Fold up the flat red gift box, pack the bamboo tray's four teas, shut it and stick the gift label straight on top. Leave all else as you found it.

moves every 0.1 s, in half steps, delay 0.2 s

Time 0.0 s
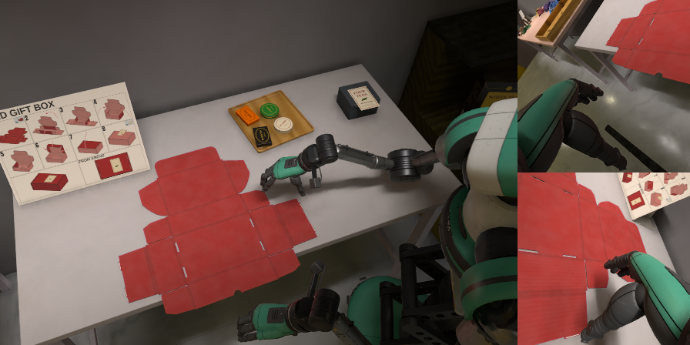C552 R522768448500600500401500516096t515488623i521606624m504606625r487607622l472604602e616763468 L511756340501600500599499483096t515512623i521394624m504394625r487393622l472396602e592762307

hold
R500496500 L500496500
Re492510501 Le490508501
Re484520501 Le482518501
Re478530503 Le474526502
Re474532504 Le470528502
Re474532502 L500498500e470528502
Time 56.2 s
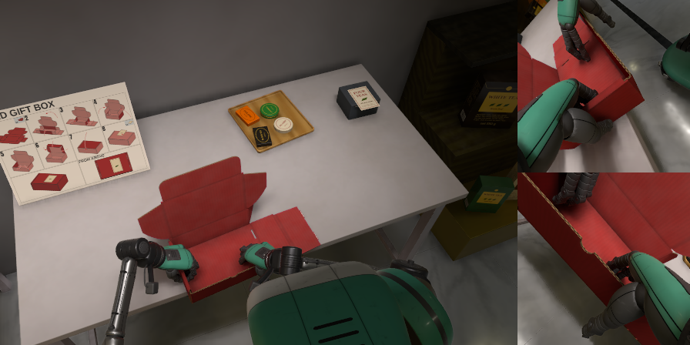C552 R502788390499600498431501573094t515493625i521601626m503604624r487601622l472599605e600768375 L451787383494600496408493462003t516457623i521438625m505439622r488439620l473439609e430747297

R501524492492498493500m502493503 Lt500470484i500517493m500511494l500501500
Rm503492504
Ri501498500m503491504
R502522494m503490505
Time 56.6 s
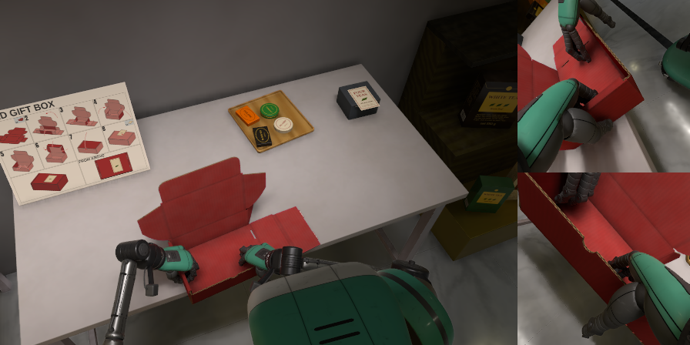C552 R502788389499600498431501572095t515493625i520602625m502605623r487601622l472599605e600768375 L452787382494600496408493462003t516457623i522438625m505439622r488439620l473439609e430747296

R500506500m503490504
R494492506490500493500m504489504
R487502519492504495500i500501500m503489503
R484518525496508496500m502492501 Li498515494
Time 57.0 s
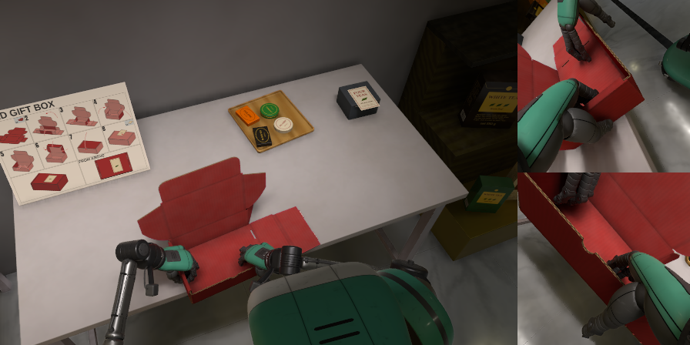C552 R502787390500600497431502572093t515493625i521600625m504603626r487601622l472599605e599768376 L451787383494600497408493462003t516457623i522439625m505439622r488439620l473440609e430747296

R491532519m500499500
R499542510m500507501 L500498502
R502540504m500510501 L497498510500502500500
Rm499514501 L495496520500506500500
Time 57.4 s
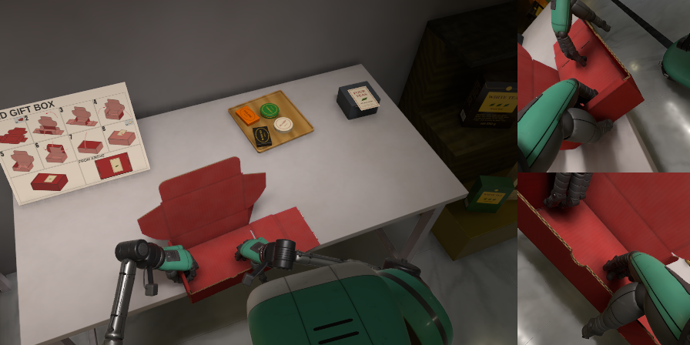C552 R499787393500600497433502574087t515492624i521601625m507587625r487601622l472599605e596769376 L451787382494600497408493462003t516457623i521438625m504439622r488439620l473440609e430747296

Rm499516501 L492496527500506500500
Rm498518501 L490496531500508500500
R504536502t500501500m498519502 L490496529500506500500
Rm498520502 L490496525500506500500
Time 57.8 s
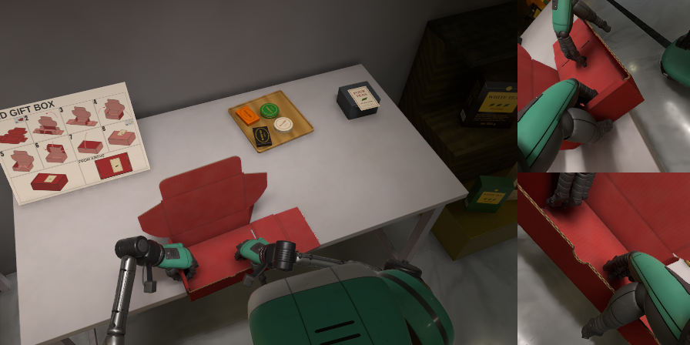C552 R498788393499600498433501575088t515493624i521601625m505589624r487601622l472599605e596769376 L450787385494600497407493465003t516457623i521438625m504439622r488439620l473440609e432745301

Rm499520501 L493496516
Rt500499500m499521501
Ri500499500m499521501
hold
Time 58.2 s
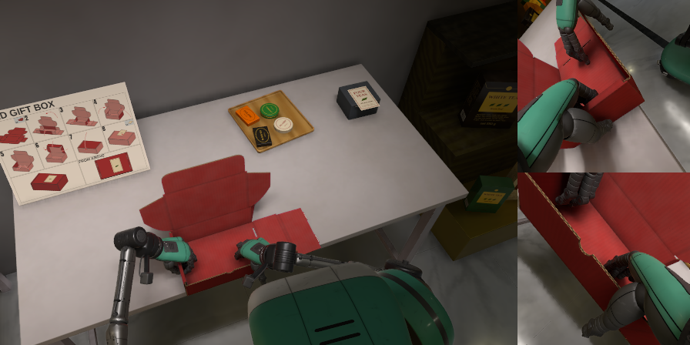C552 R499788394499600499434500575090t515494624i521602625m504595623r487601622l472599605e597769376 L449787389494600497405493469003t515457623i521439625m504439622r488439620l473439609e433744305

Ri499498500m500520501
Ri500499500
R504534506489494491500 L500496504500498500500
R507532508489486491500i500501500 L500496502500496500500
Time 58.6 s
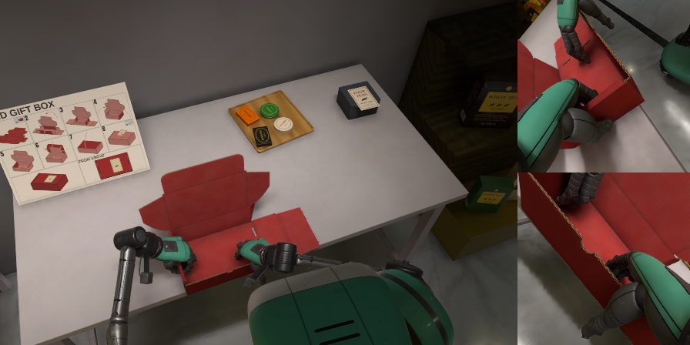C552 R499788393498600500434499575092t515493624i521600625m503598624r487601622l472599605e597769376 L449787389494600497405493468003t515457624i521439625m504439622r488439620l473439609e433744305

R508532507487482491500 L502496502500494500500
R508532507487480491500m501515500 L504496502500494500500
R508532507487480491500 L504496504500494498500
R508530507489480491500m502511501 L504496504500494498500t501475488i500512496m500509496
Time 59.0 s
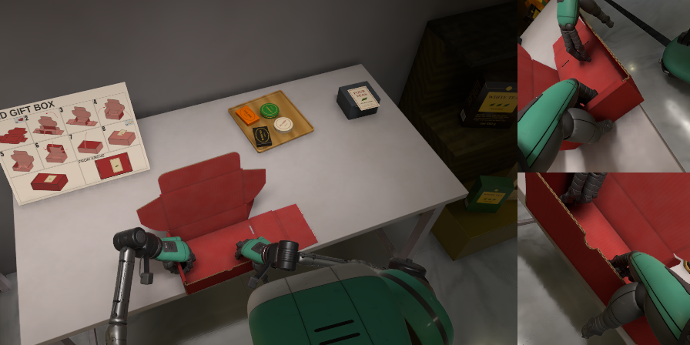C552 R500788394499600500427499569095t515493625i521601625m503603624r487601622l472599605e600767377 L448787389493600497407493465003t515457624i520439624m504439622r488439620l473439609e433744304

R506530506489486491500m502507501 Lt500490496i500505498m500504498r500501500
Rm502506501 Lt500501500i500499500m500499500r500499500
Rm502502502 Li500498500l500498500
Rm502501502 Lt500500499i500497500m500498500r500497500l500497500
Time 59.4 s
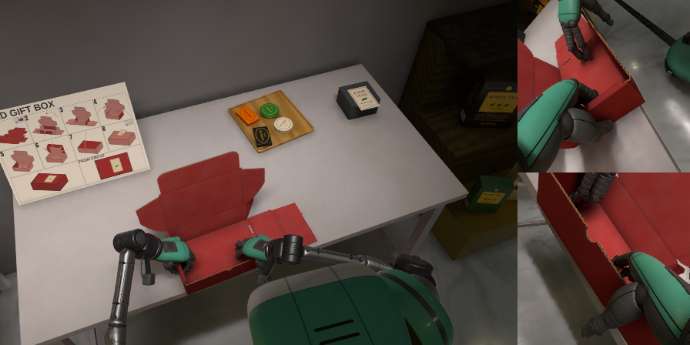C552 R501788396499600501420498560096t515493625i521601625m503609624r487601622l472599605e603765377 L449787389494600497408493462005t515459624i521439624m504439622r488439620l473439609e432745303

R502528500m502499502 Lt500499499i500498500m500498500r500497500l500497500
Rm502497503 L500502502500498500500t500503499i500495500m500495500r500494500l500495500
Rm502495503 Lt500513499i500490500m500488501r500492501l500492500
Rm501494503 Lt500515499i500490500m500487502
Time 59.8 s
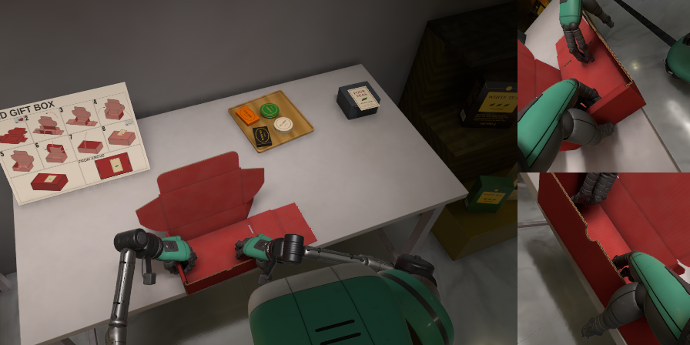C552 R501788396498600501420498560096t515493625i521601625m504609624r487601622l472599605e603765377 L449786389494600497408493462013t515463624i521435625m504436622r488436620l473436609e432745303

Rm501492503 Lt500511500i500492501m500489503r499498501
Rm501491503 L496502502t500503501i500497501m500498502r499500501
Rm501489503 L496474502i500502501m500504501
Rm501488503 L496440502i500506500m500506500
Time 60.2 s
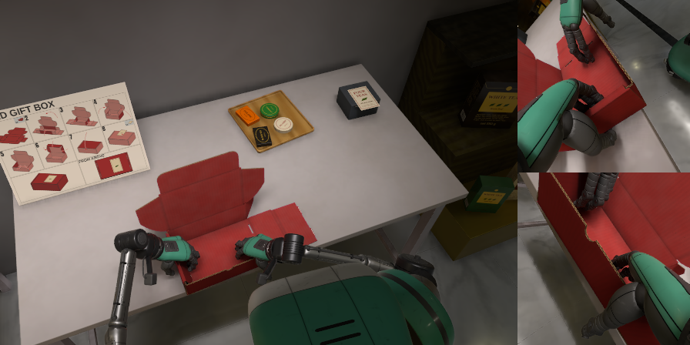C552 R501788396498600501420498560096t515493625i521601625m504609625r487601622l472599605e603765378 L450786389494600497408493461040t515477624i521424625m504422625r488429621l473429609e432745303

Rm501487503 L492410503500500498500t500499500i500506500m500505500l499499500
Rm501486503 L486406503500500496500i500505500m500504500
Rm501485503 L476442504503500492500i500505500r500501500
Rm501484503 L470494504503500488500m500502500
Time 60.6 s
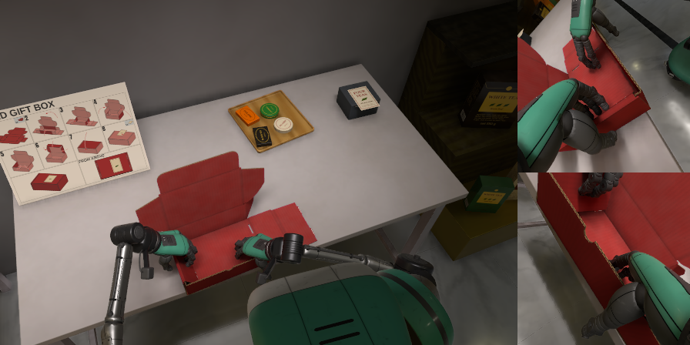C552 R500788396498600501420498560096t515493625i521601625m504607624r487601622l472599605e603765378 L448773389494600498408494461033t515476625i521428626m504428626r487429622l473428609e430739304

Rm501483503 L476524502i500500499
Rm501482503 L488530503
Rm501481503 L494538502
Rm501479503 L494544502498500502500
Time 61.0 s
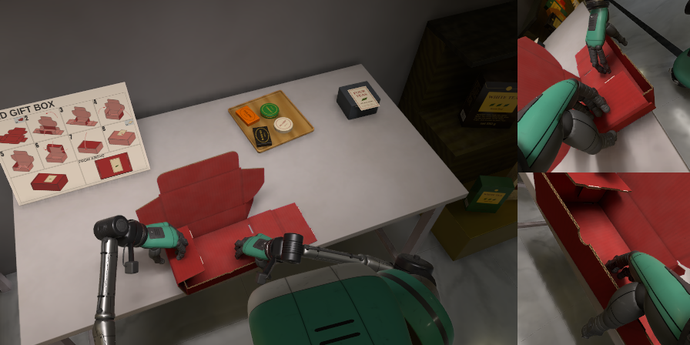C552 R500788396498600501420498560096t515493625i521601625m504607624r487601622l472599605e603765378 L445768389501600500408501462031t515476625i521430625m504430625r487430622l472428609e430739304

Rm501478502 L492548503
Rm501476502 L492550503i500500502
Rm501475502 L490552501
Rm501474502 L490554501
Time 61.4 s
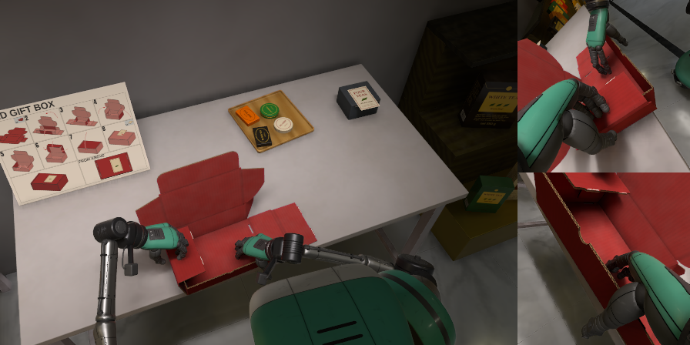C552 R500788396498600501420498560096t515493624i521601625m504608624r487601622l472599605e603765378 L445769390503600502408503462029t515476625i521432624m504432624r487430622l472428609e431740304

Rm500473501 Li499498503m500497502
Rm500472501 Lm500496502
Rm500473501 Li499497503
Rm501474501 Lm499495502
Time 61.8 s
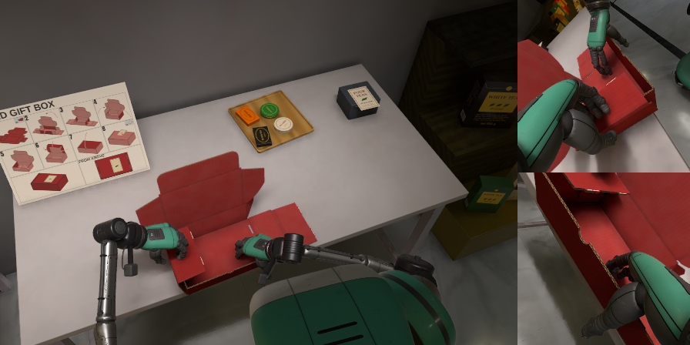C552 R500788396498600501420498560095t515493624i521601625m504604624r487601622l472599605e603765378 L446769390504600502408504462028t515476625i521433624m504433625r487430622l472428609e431740304

Li500496502
R500530496m500479502
R496530494 L490556503494498506500t500501500i500494502m500494502r500499500l500499500
R493532492m500484502 L490554499500496496500t500507500i500487502m500488501r500493500l500493500e497518480
